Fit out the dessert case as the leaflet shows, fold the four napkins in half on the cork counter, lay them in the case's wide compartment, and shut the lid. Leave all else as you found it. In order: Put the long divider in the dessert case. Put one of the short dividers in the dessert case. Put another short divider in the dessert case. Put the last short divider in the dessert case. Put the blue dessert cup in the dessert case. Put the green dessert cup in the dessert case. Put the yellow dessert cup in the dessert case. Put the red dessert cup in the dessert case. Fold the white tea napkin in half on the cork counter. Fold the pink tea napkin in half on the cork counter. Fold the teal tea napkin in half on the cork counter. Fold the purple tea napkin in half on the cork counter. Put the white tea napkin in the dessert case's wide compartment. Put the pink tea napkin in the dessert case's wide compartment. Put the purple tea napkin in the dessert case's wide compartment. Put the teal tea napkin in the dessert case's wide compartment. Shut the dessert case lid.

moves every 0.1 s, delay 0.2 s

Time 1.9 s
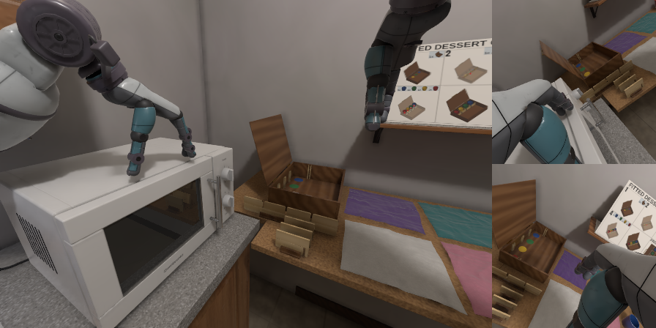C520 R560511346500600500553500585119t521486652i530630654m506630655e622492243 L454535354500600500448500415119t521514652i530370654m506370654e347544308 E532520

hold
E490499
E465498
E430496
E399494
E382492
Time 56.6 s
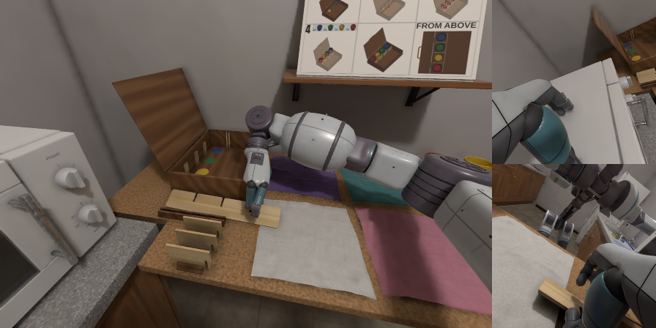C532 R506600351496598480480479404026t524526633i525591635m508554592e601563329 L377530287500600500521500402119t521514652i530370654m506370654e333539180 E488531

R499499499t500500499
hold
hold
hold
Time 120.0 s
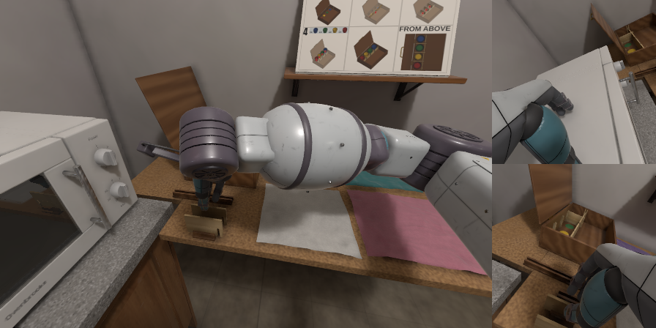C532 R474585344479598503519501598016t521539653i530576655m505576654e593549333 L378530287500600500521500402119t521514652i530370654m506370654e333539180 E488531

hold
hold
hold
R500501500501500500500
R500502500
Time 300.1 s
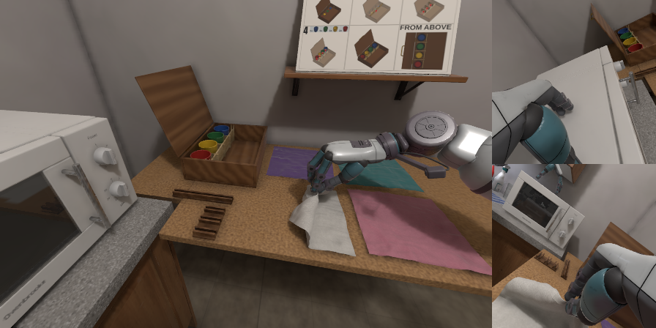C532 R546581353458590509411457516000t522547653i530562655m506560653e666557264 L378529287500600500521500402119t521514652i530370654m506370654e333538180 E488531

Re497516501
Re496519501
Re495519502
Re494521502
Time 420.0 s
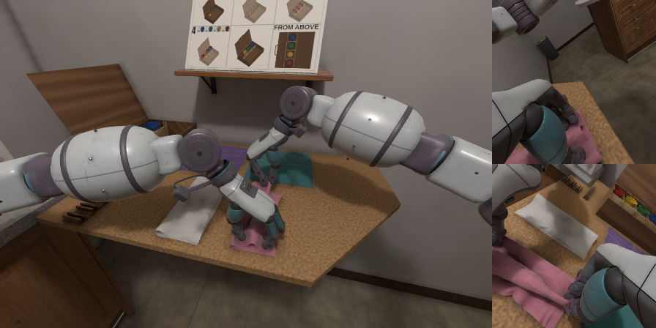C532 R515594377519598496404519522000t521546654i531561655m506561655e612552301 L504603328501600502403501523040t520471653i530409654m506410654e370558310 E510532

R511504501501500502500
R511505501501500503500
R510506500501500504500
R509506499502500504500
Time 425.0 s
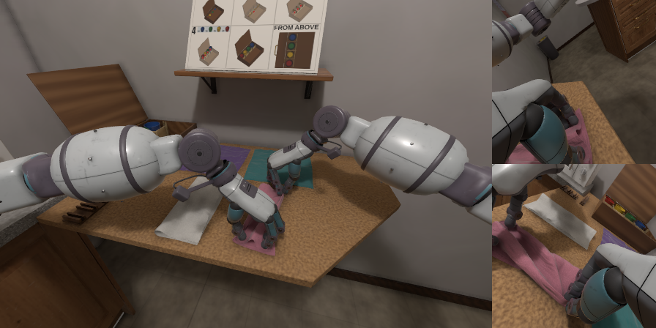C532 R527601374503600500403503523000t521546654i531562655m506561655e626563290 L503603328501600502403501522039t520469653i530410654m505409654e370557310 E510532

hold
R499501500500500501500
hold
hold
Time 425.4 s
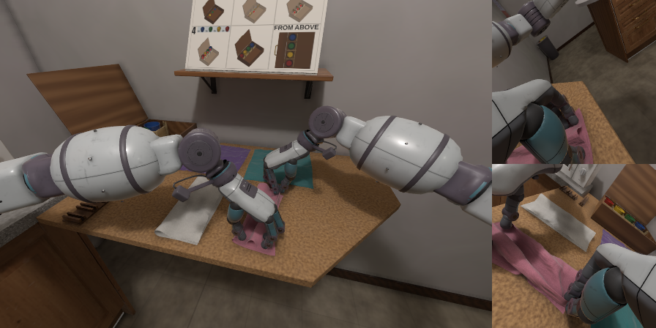C532 R524601375502600501403502523000t521546654i531562655m506561655e625562291 L503603328501600502403500522039t520469653i530410654m505410654e370557310 E510532

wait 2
R499500501t501509497i498498499m500502499
Rt501495499i499513502m500513500
Rt501485499i499522500m500519500
Rt501484500i500519499m500522501
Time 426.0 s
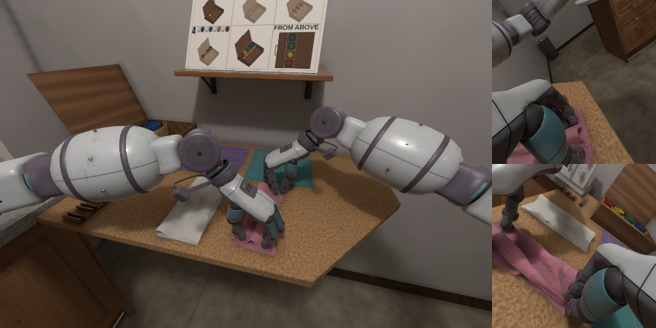C532 R524601375502600501403501523000t521546654i531562655m506561654e625563291 L503603328501600502403500522039t520469653i530410654m505410654e370557310 E510532

R500500500i500517498m500514500
Rt500495500i500509499
hold
hold
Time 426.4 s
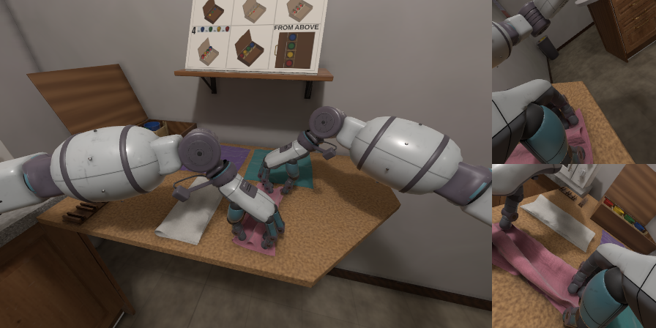C532 R524601375502600501403501523031t521531653i530581654m506584655e625563291 L503603328501600502403500523039t520469653i530410654m506410654e370557310 E510532

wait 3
R499500500
R499499501
R498499501
hold
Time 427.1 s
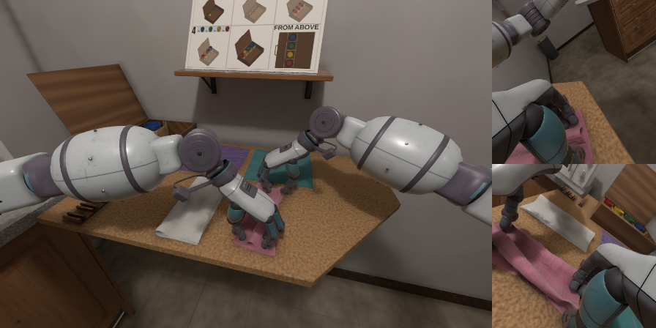C532 R524601375502600501403501523035t521530653i530586654m506586654e625563291 L503603328501600502403500523039t520469653i530410654m506410654e370557310 E510532

R499500500
R499499500
hold
R499497501
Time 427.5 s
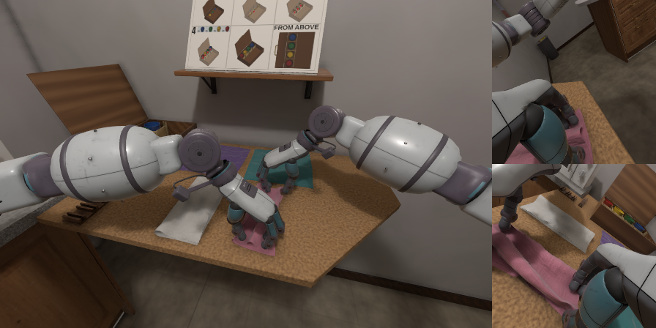C532 R523601375502600501403501523035t521530653i530586654m506586654e625563291 L503603328501600502403500523039t520469653i530410654m506410654e370557310 E510532

R500495502
R501490504500501500500
R502487504499502500500
R503483505499502501500
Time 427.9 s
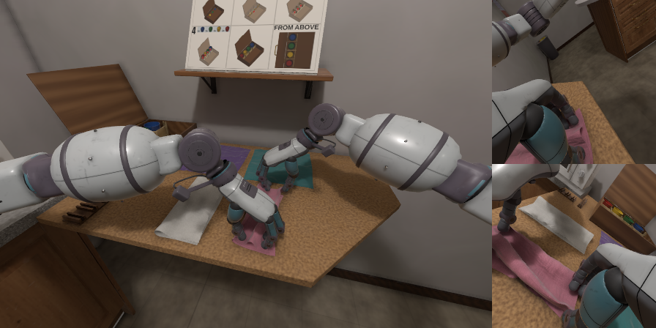C532 R523599376502600501403501523035t521530653i530586654m506586654e624562291 L503603328501600502403500523039t520469653i530410654m506410654e370557310 E510532

R503482506499502501500
R504481506500503501500
R503482505e500488502
R503484505500502500500
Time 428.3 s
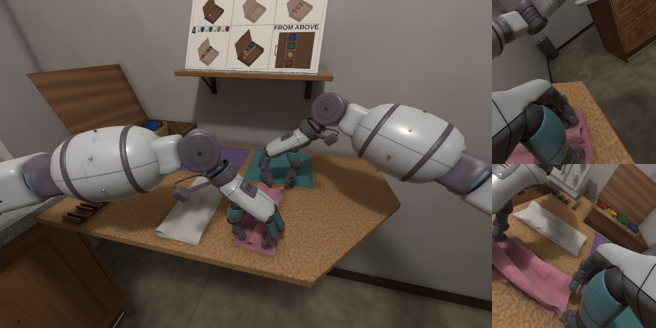C532 R524592378501600500403500526035t521530653i530586654m506586654e624560292 L503603328501600502403500523039t520470653i530410654m506410654e370557310 E510532

R502487504499502500500
R502493503
hold
hold
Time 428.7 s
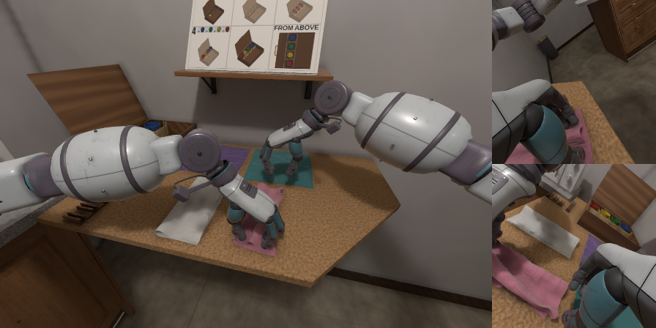C532 R525586380500600500404500529035t521530653i530586654m506586654e624556293 L503603328501600502403500523039t520469653i530410654m506410654e370558310 E510532

hold
R496502500501500501500
R492504499501500503500 Lt501503500
R489507499501499504500 Lt501504500
R487508499502499505500
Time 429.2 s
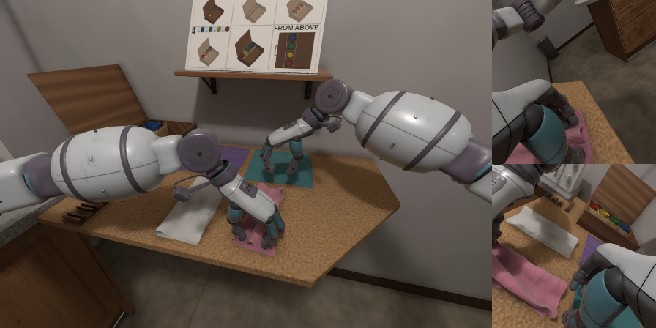C532 R525586380500600500404500529035t521530653i530586654m506586654e623556293 L503603328501600502403500523039t520470653i530410654m506410654e370558310 E510532

R485508499502499506500 Lt502504501
R485508499502499506500 Lt502504501
R485509499502499506500 Lt502505501
R485509499502499506500
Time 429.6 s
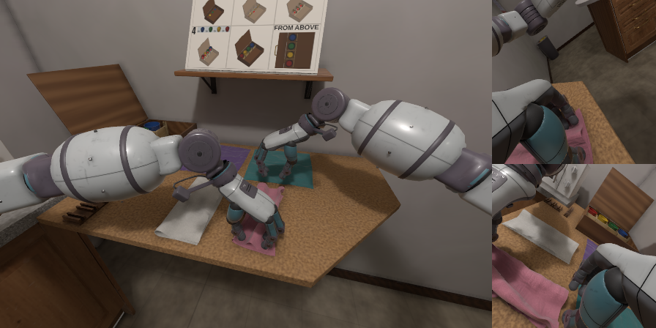C532 R520589379494600502404494528035t521530653i530586654m506586654e623560293 L503603328501600502403501523040t520471652i530410654m506410654e370558310 E510532

R485510499501499505500e498510499 Lt502506501i500500501
R485509499501499505500
R487509499502500505500 Lt502505501
R490510499501500504500 Lt501504501
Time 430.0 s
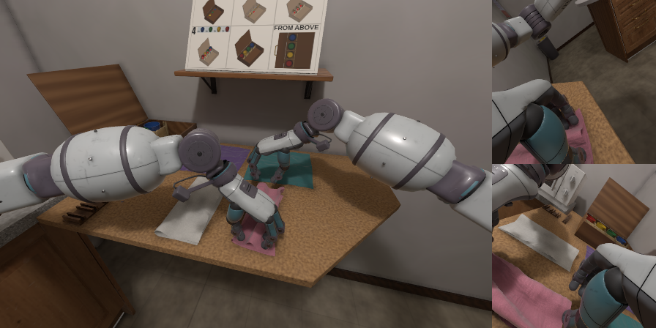C532 R513592379485599504405485526035t521530653i530586654m506586654e622566292 L503603328501600502403500523042t521472653i530410654m506410654e369558310 E510532

R495508500 L500502500500500499500
R497509500 L499502500
R499509501 L499503500499500498500t501503500
R499509501 L499503500i500500499
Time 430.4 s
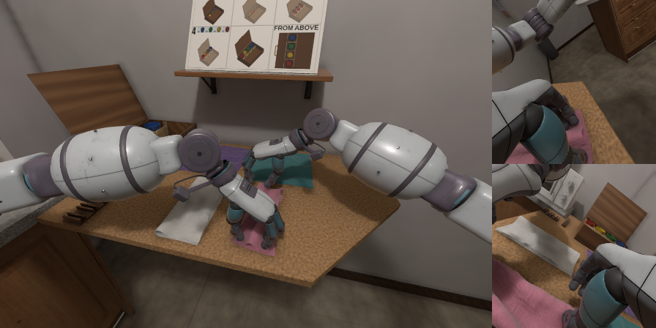C532 R509596379480598505406479526035t521530653i530586654m506586654e621570292 L503603328501600502403501523044t522475654i530411655m506410654e369558310 E510532

R500508501 Lt501502500
R500507500 L499503500500500499500
hold
Lt500502500
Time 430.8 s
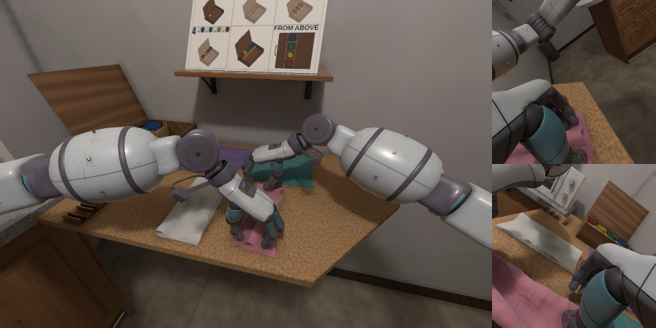C532 R508600379480598505406479526035t521530653i530586654m506586654e621572292 L503603328502600501403502523044t522475653i530411654m506410654e369558309 E510532

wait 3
R500501501
R500502501 L500502500
Lt501501500
L500501500
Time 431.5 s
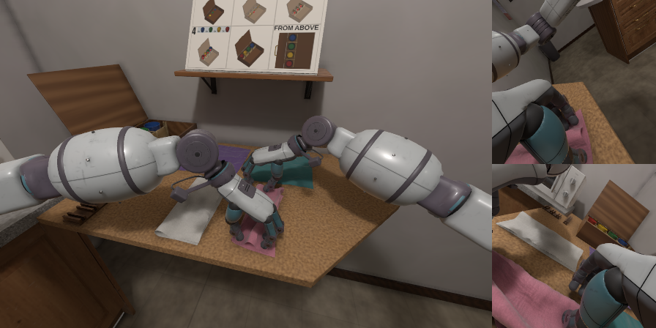C532 R509600379480598505406479526035t521530653i530586654m506586654e621572292 L503603328503600502403502523044t521474653i530411654m506410654e369558309 E510532

Lt500501501
R500501500
R500502500 Lt500496500i500502500m500501500
L500502500t500494499i500504500m500503500
Lt500495499i500503500m500502500
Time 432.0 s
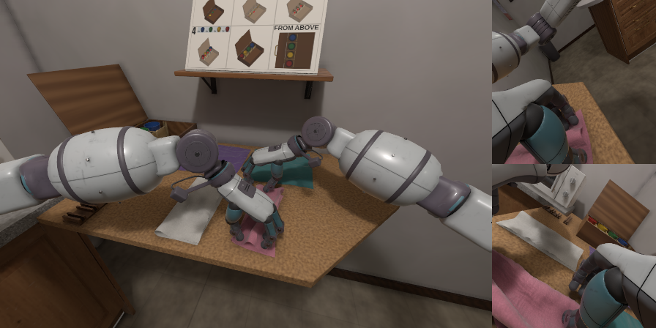C532 R509601379480598505406479526035t521530653i530586654m506586654e621572291 L503602328503600502403502522043t521474653i530411654m506410654e369558309 E510532

Lm500502500
Lt500499500
hold
R500501500
hold
R500502500 Li500499500
Lt501500500
L500501501
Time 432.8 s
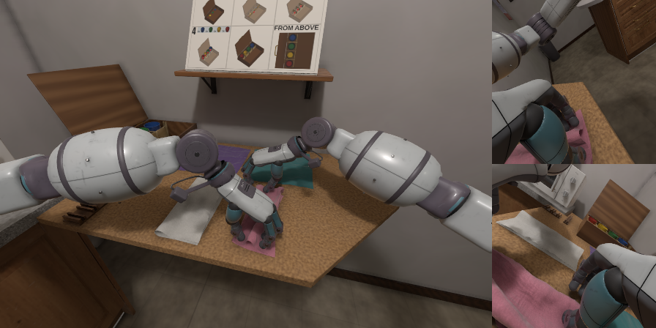C532 R509601379480598506406479526035t521530653i530586654m506586654e621573292 L503603328503600502403502522038t521471653i530413654m506413654e369558309 E510532

R499503501t500500501
Lt500502500i500499500m500499500
R498502501 Lt500507501i500493501m500493501
R496502501 L499502500t500513500i500487500m500486500
R494502502 L498502501t500515500i500486500m500486500
R494502502 Lt500515500
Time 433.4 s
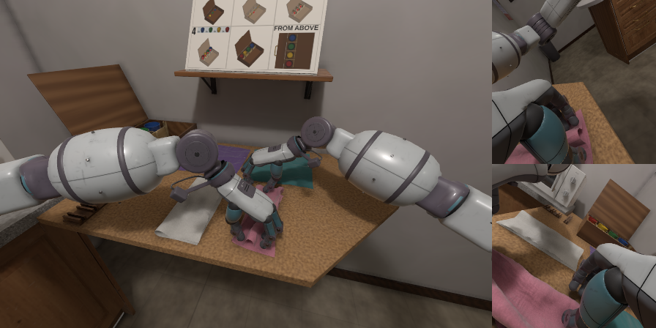C532 R508601379480598505406480526035t522530654i530586654m506586654e620572292 L503603329503600502403503523040t521472653i530411654m506411654e368558309 E510532

R493502502 L497502501t500512500
R493501502t500502499 Lt501510500
R493501502t500503499 L497502501
R493500502501500501500
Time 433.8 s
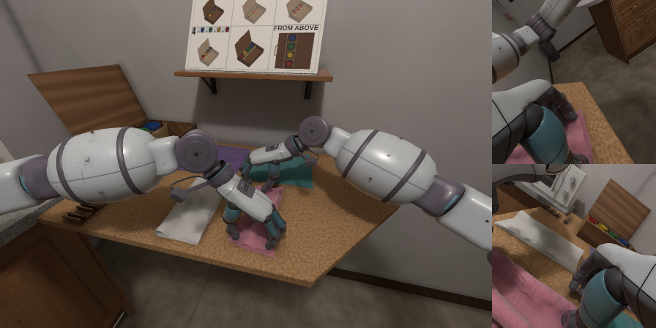C532 R506601379481598505405480526037t521528654i530586654m506586654e619572293 L503603329503600502403502523067t521485653i530398654m506398654e368558309 E510532

R494500501 L497501502
R494500501t500499500
R494501502 L498502501
R494500502 L498501501t499501501
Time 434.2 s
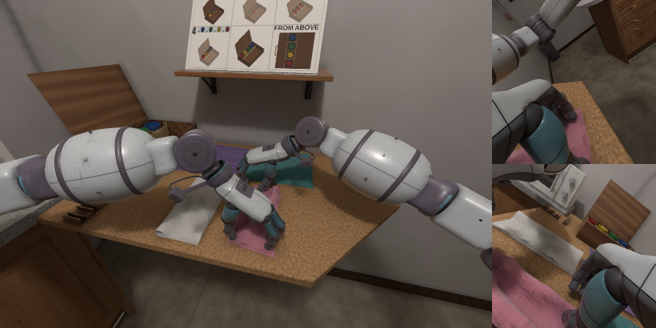C532 R504601380480598506406479526035t521531653i530586654m506586654e618573294 L502603329503600502403502523071t522489653i530397654m506398654e368558308 E510532

R495500502 L497501501
R494501501 Lt499500501
R494502501 L498502501i500501500
R493502502 L498501501t500496500i500503500m500502500
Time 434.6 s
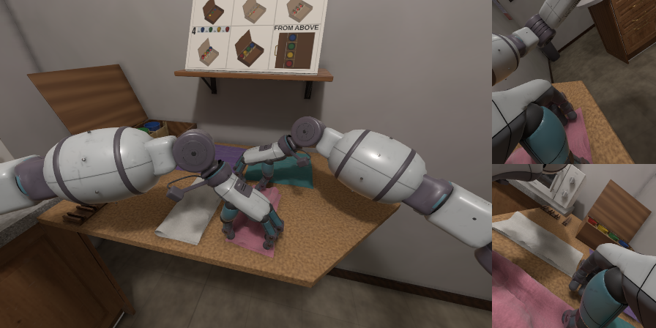C532 R502601381480598506406479526035t521530653i530586654m506586654e616573295 L501603329503600502403502522072t522490654i530397654m506398654e367558308 E510532

R493502502t500501500 L498501501t500491500i500506500m500503500
R494501502 L498501501t501488499i500508500m500505500
R495501502t500503500 L498501501t500500499i500497500m500498500
R496501501 Lt500504499
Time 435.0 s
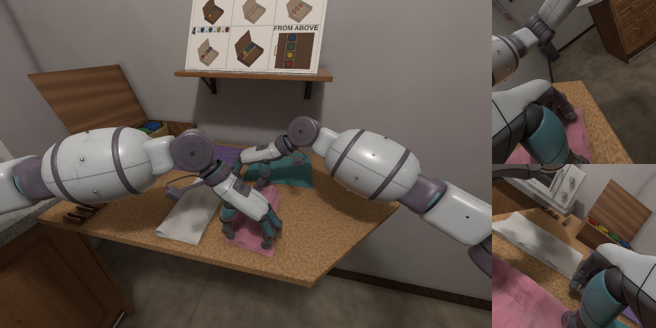C532 R499601381480598506406479526037t521528653i530586654m506586654e614573296 L500603329503600502403502522068t521487654i530399654m506398654e366558308 E510532

Rt500503500 L500501501t500508500
L500501501500500499500t500507500
hold
Lt500505500
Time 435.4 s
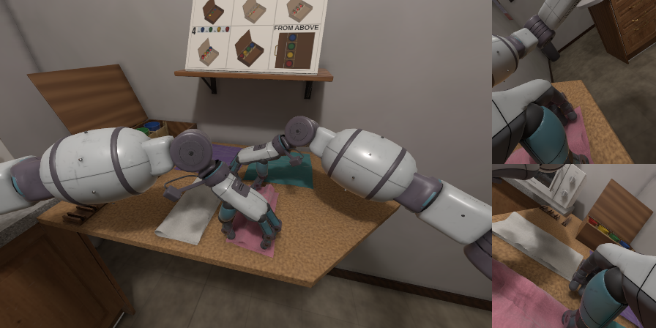C532 R498601381480598506406479526036t521530653i530586654m506586654e613573297 L500603329503600501403502522066t521484653i530398655m505398654e366558307 E510532

R500498501 Lt500505500
R500495501t501501499
R500491501 Lt500505500
R500488500t500499500
R503487499
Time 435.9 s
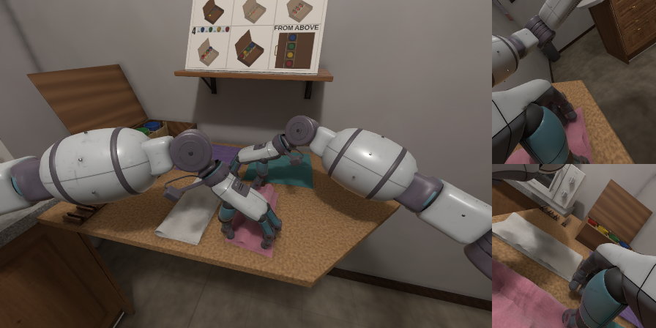C532 R498600381480598506406479526034t521531653i530586654m506586654e613573297 L500603329503600501403503522068t521486653i530398654m505397654e366558307 E510532

R508488498500500501500
R514492498
R519495497500500501500 Lt500503501
R521497496499500502500
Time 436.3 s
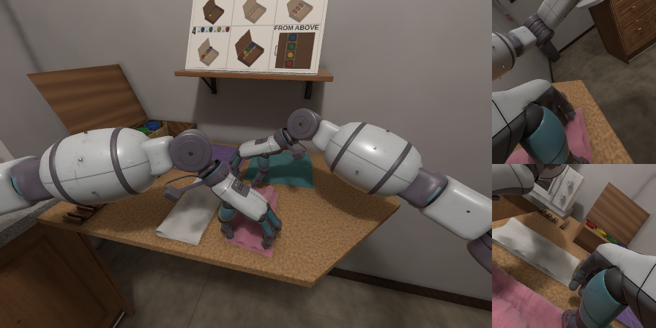C532 R499595381479598506406478526035t521530653i530586654m506586654e614571297 L500603329503600502403503522070t521488653i530398654m505397654e366558307 E510532

R522498495e516500488 Lt500502501
R520500496500500501500
R517502497500500501500 Lt500501500
R512505497
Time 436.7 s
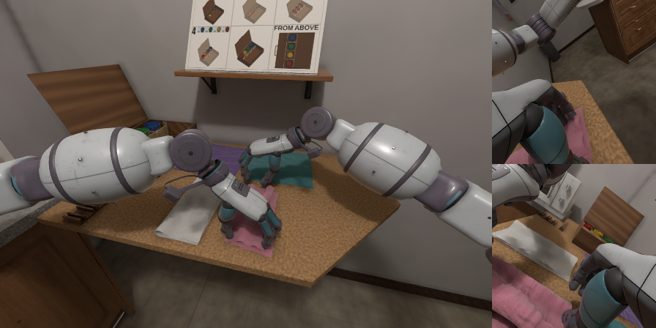C532 R507594379477597506406476526035t521530653i530586654m506586654e620571292 L500602329503600502403503522071t521489654i530398654m505397654e366558307 E510532

R509508498
R506510499 Lt500501500
R504510500 Lt500500499
R502509500
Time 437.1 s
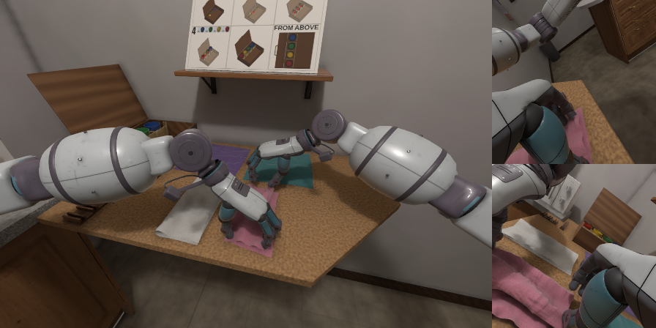C532 R513595378476597506407475526035t521530653i530586654m506586654e624573289 L500602329503600502403503522070t521488654i530398654m505397654e366558307 E510532

R501508500
R501507500
R500505500 Lt501499500
R500504500
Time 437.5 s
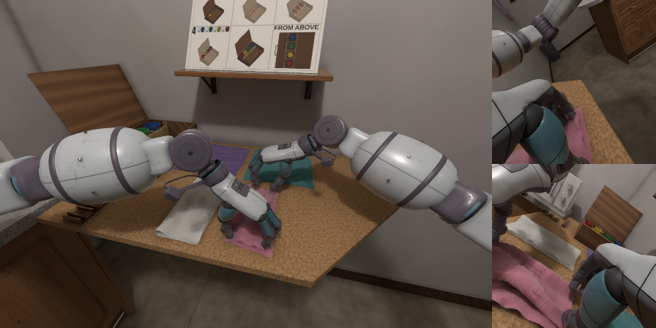C532 R514599378476597506407476526035t521530653i530586654m506586654e624575288 L500603329503600502403503522070t521488653i530398654m505397654e366558307 E510532

hold
hold
Lt501498501
hold
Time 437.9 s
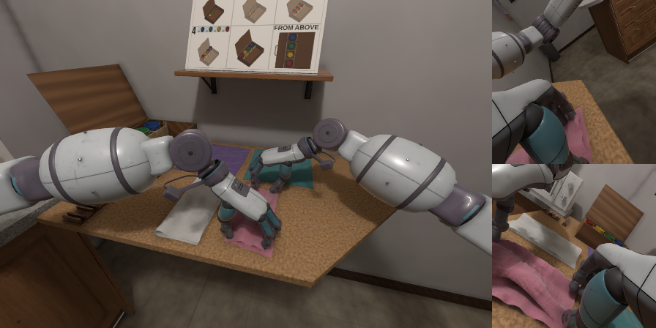C532 R514600378476597506407476526035t521530653i530586654m506586654e624576287 L500603329503600502403503522070t521488653i530398654m505397654e366558307 E510532

hold
R500501501
hold
R500502500 Lt501498500
hold
R502501500
